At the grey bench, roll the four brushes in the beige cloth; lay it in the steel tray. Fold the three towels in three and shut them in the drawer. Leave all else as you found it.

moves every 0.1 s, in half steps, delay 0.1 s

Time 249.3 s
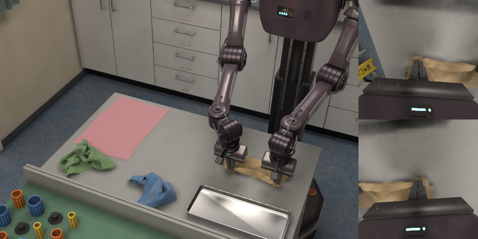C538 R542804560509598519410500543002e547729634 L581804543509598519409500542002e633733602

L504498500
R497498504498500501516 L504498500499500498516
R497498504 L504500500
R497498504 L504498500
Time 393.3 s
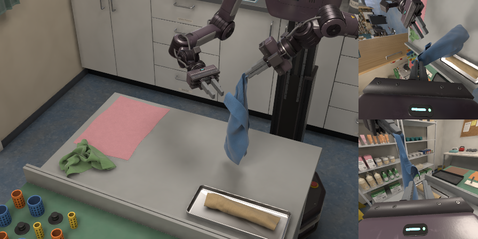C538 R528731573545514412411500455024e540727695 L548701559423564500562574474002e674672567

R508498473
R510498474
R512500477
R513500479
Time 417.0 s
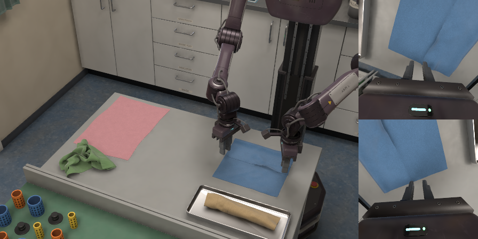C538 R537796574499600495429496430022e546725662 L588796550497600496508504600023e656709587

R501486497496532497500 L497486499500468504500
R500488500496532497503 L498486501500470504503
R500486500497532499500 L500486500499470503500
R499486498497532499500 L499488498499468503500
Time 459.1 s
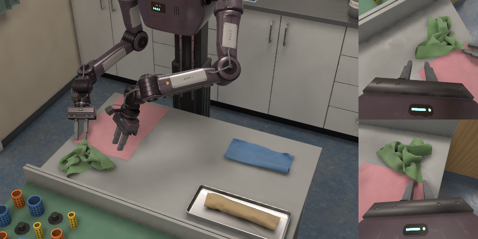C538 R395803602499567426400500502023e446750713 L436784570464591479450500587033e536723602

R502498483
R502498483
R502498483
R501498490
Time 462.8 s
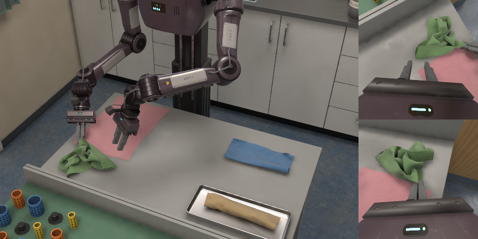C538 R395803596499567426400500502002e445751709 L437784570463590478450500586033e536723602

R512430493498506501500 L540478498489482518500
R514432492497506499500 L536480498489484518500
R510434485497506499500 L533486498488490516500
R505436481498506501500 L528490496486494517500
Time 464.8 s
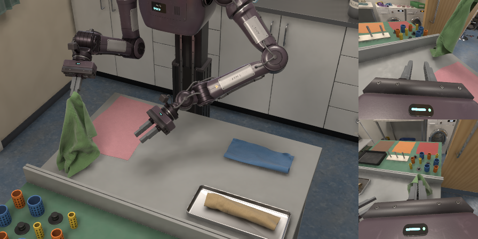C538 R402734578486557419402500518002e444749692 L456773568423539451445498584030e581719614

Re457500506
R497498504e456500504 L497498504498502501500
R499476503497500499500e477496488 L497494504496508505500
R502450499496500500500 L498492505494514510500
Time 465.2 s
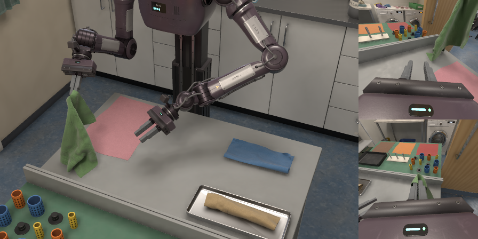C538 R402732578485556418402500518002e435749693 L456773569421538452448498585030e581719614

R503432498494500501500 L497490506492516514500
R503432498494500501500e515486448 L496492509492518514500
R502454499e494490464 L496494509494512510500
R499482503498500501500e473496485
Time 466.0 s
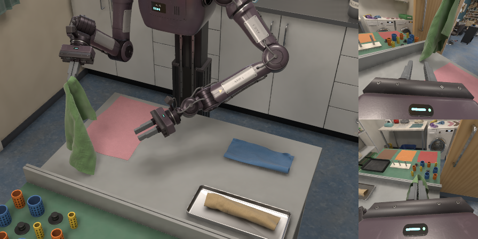C538 R403717577485552416402500517002e432746682 L455771570412526461459498591030e582719614

R503452501e519480448 L492492507493512508500
R501476502e505490472
hold
hold
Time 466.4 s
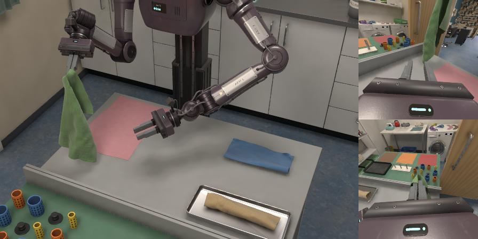C538 R403711577485550415402500517002e436743674 L454771571408521466465500594030e581719614

hold
R500498504
hold
hold
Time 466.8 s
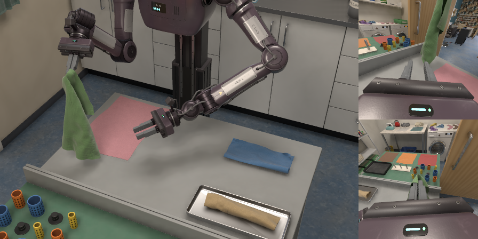C538 R403711577485550415402500517002e437743673 L454770571408521466465500594030e581719614

hold
hold
R497498506
R495496507 L497498504
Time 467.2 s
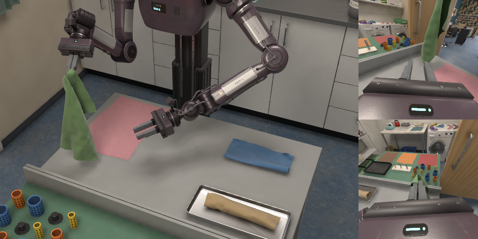C538 R403711577485550415402500517002e437743673 L454771571408521466465500594030e581719614

hold
hold
hold
hold
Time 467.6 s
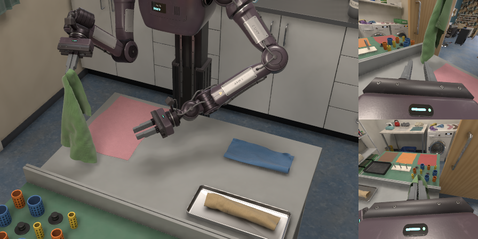C538 R402711577485550415402500517002e438742673 L454771571408521466465500594030e581719614

hold
hold
hold
hold
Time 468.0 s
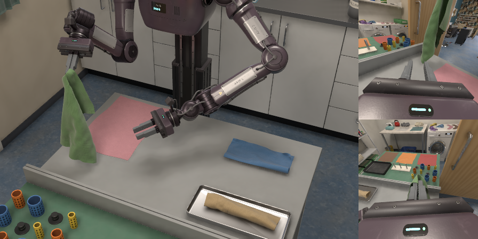C538 R402710577485550415402500517002e438742673 L454771571408521466465500594030e581719614

hold
hold
hold
hold
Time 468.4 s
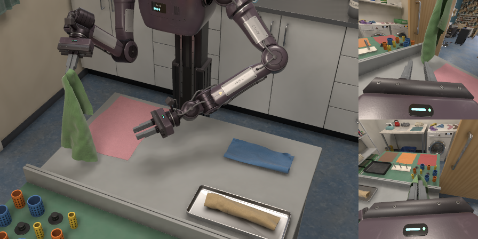C538 R402710577485550415402500517002e438742673 L454771571408521466465500594030e581719614

hold
hold
hold
hold
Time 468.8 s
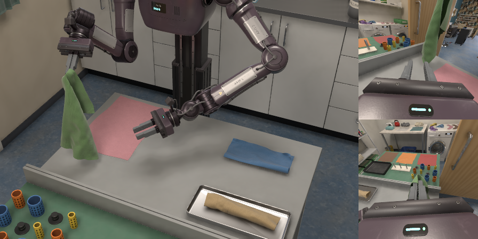C538 R402710577485550415402500517002e438742673 L454771571408521466465500594030e581719614

hold
hold
hold
hold
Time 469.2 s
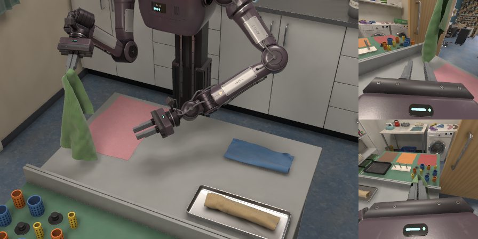C538 R402710577485550415402500517002e438742673 L454771571408521466465500594030e581719614

hold
hold
hold
hold
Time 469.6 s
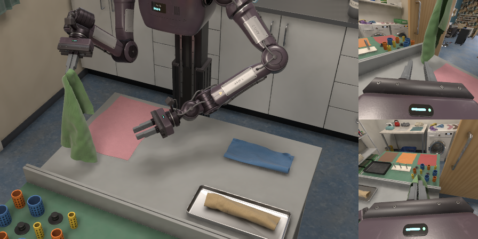C538 R402710577485550415402500517002e438742673 L454771571408521466465500594030e581719614

hold
hold
hold
hold
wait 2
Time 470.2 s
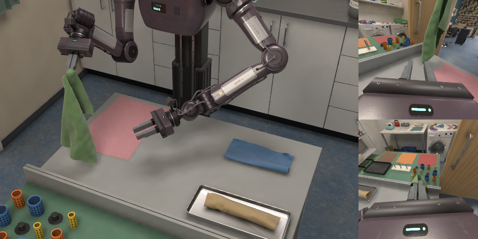C538 R402710577485550415402500517002e438742673 L454771571408521466465500594030e581719614

hold
hold
hold
hold
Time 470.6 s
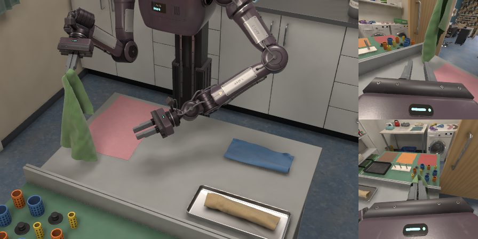C538 R402710577485550415402500517002e438742673 L454771571408521466465500594030e581719614

hold
hold
hold
hold
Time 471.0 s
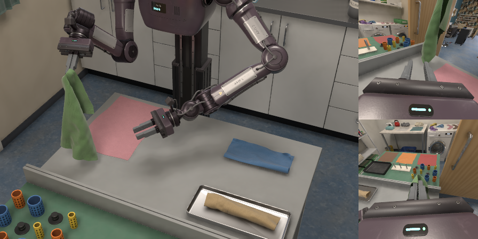C538 R402710577485550415402500517002e438742673 L454771571408521466465500594030e581719614

hold
hold
hold
hold
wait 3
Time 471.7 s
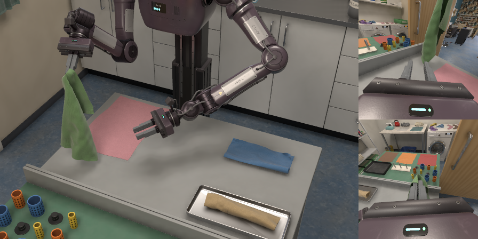C538 R402710577485550415402500517002e438742673 L454771571408521466465500594030e581719614

hold
hold
hold
R494494506496514500500
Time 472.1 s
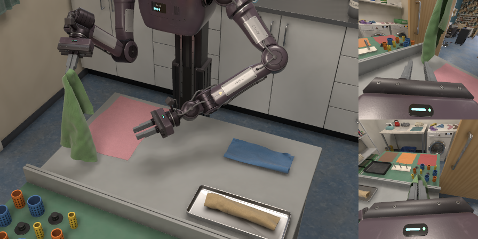C538 R402710577485550415402500517002e438742673 L454771571408521466465500594030e581719614

R491494508496526500500
R490500510497528502500
R489500509496528500500
R490500506496528500500
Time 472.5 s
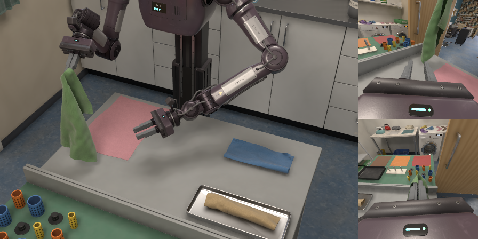C538 R401710578474549417404500529002e415743685 L454770571408521466465500594030e581719614

R491500505496526500500
R494500506498516501500
hold
hold
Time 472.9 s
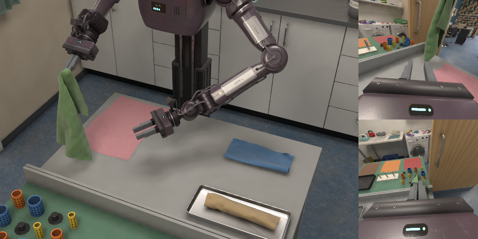C538 R399710579457546422412500548002e394733690 L454771571408521466465500594030e581719614

hold
hold
hold
R501500502
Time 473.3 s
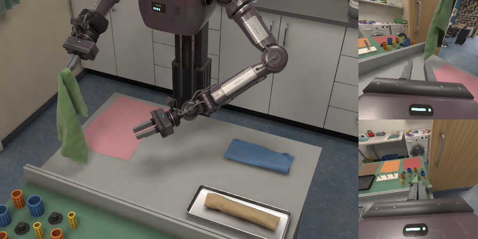C538 R399710579458546422412500548002e394734690 L454770571408521466465500594030e581719614

hold
R501498502
hold
hold
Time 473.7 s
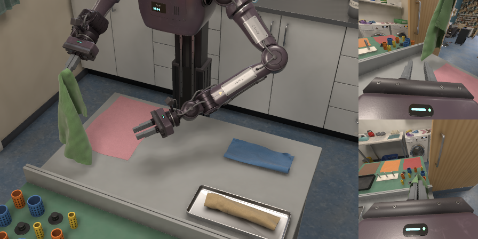C538 R399710579458546422412500548002e394733690 L454771571408521466465500594030e581719614

hold
hold
hold
hold
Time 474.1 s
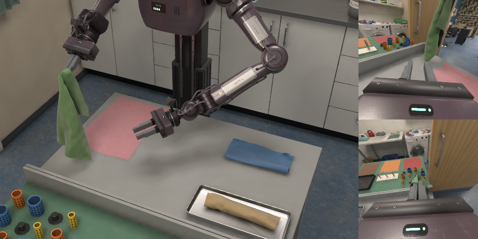C538 R399710579458547422412500548002e394733690 L454770571408521466465500594030e581719614

hold
hold
hold
hold
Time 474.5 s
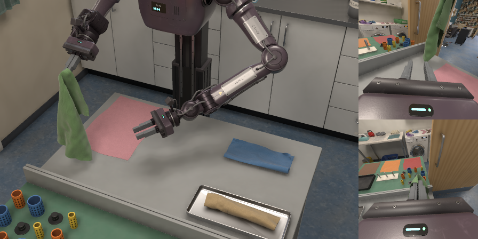C538 R399710579458547422412500548002e394733690 L454770571408521466465500594030e581719614

hold
R499494503e496492497 L501494502
R499480503e496478497 L501480502e496484497
R499464503e496462497 L499464503e496468497
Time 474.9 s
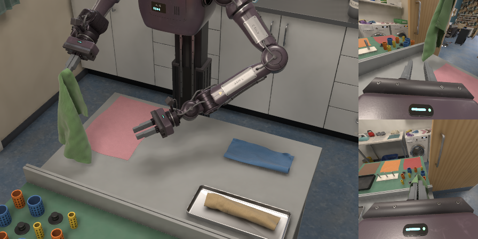C538 R399710578458547422412500548002e394733690 L454770571408521466465500594030e581719614

R502452503e502458495 L500452504e499458498
R500444504e509462488 L500444504e501454497
R500448504e505460493 L501450502e499458498
R501454502e500456496 L500454500e496458497
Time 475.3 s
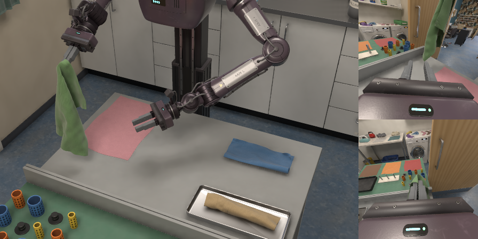C538 R399700579458546422412500548002e396726689 L454760571408521466465500594030e582710613

R501458502500502500500e495454498 L501458502e496460497
R499464503e490454503 L501464502e495464498
R500476504e483454510 L500478504e491472500
Re487472505
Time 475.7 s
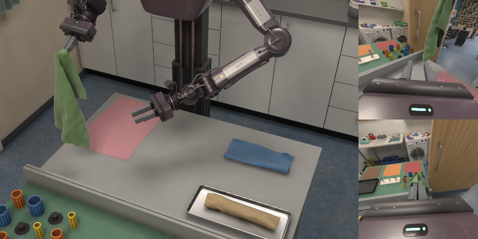C538 R399691578457547423413500549002e395716689 L454751571408521466465500594030e582701613

R499498503
hold
hold
hold
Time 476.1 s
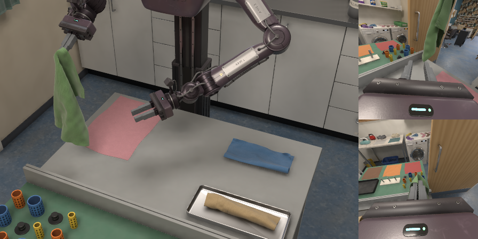C538 R399691578457547423413500549002e394713690 L454751571408521466465500594030e581699614

hold
B499502500
B494508500
B486519500
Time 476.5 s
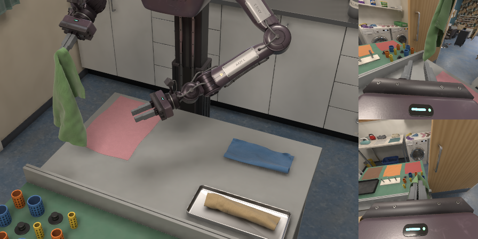C538 R399690578457547423413500549002e394713690 L454751571408521466465500594030e582699614

B479530500
R517492506 B473540500
B468546500
B465550500
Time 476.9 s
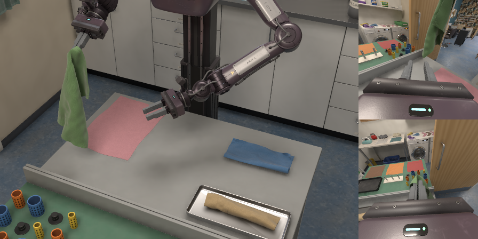C538 R413691581457547422413501549002e408713692 L467750574408521466465500594030e596698616

B464550500
B466547500
B470542500
B475536500
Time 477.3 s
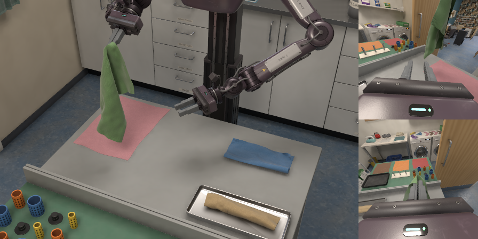C538 R441690586457546423413500549002e434713698 L495750579408521466465500594030e622699621

B482527499
L496500500 B489516500
L494500501500500500500
hold
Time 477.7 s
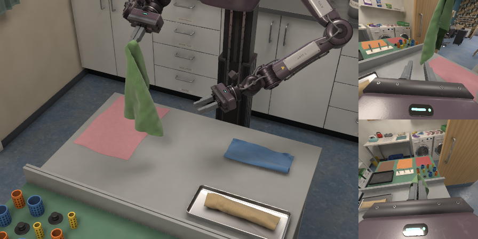C538 R456690589457546423413500549002e449713700 L510750581408521466466500594030e636699623

hold
hold
hold
hold
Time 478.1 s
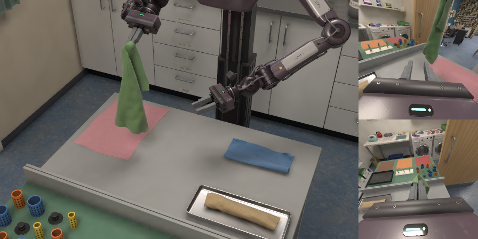C538 R453691588457547423413501549002e449713700 L508751581408521466466500594030e636699623

hold
hold
hold
hold
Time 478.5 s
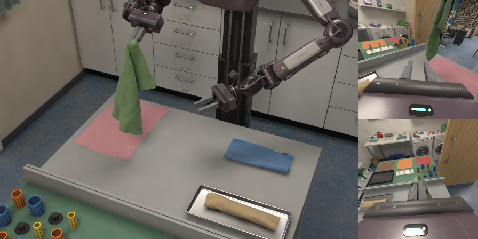C538 R455690589457546423413500549002e449713700 L510750581408521466465500594030e637699624

hold
L502498503
hold
R502498503
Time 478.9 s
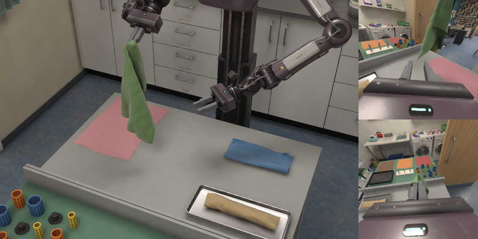C538 R455690588457547423413500549002e449713700 L509751581408521466465500594030e637699624

hold
hold
hold
hold
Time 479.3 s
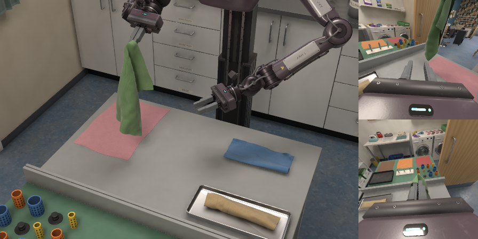C538 R455690589457547423413500549002e449713700 L509751581408521466465500594030e637699624

hold
hold
hold
hold
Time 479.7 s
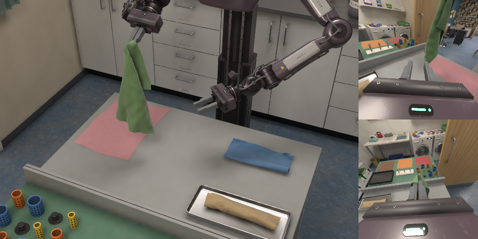C538 R455690589457547423413500549002e449713700 L509751581408521466465500594030e637699624

hold
hold
hold
hold
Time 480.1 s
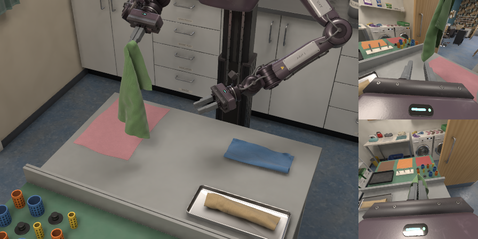C538 R455690589457547423413500549002e449713700 L509751581408521466465500594030e637699624

hold
hold
hold
hold
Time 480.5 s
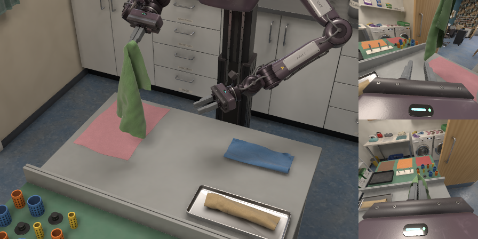C538 R455690589457547423413500549002e449713700 L509751581408521466465500594030e637699624

hold
hold
hold
hold
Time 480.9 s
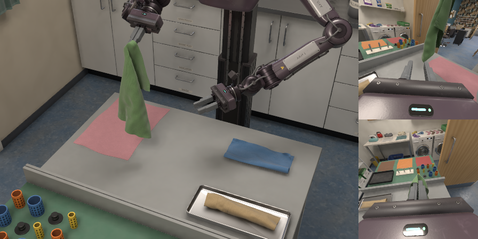C538 R455690589457547423413500549002e449713700 L509751581408521466465500594030e637699624

hold
hold
hold
hold
